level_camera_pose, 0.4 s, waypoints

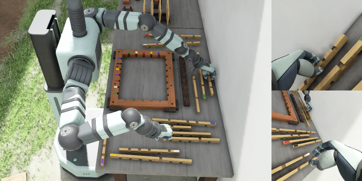R 116 1008 605, 0 100 2, 91 -1 41, 17, tips 13 24 105, 20 54 105, 5 54 106, -9 34 56. L 423 1135 1072, 19 98 -1, -98 19 6, 6, tips 13 -32 104, 20 -51 105, 5 -50 105, -9 -34 53. Base. Camera 1160, 1 76 65, 100 -1 0
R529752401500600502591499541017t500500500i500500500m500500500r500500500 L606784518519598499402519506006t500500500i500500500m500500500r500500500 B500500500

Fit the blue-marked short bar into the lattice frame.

R529752401500600502591499541018i500501500 L600769521504600499400504495000t503477489i498513496m500512494r500500497
